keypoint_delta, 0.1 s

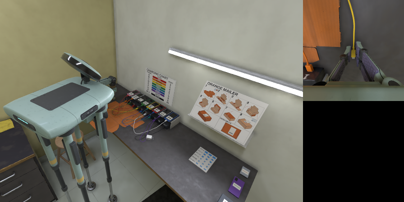R -384 1020 1584, 0 100 0, -76 0 64, 11. Base. Camera 1808, 4 55 84, 100 -8 0

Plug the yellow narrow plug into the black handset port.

R499461483491500506508500492 B500500500
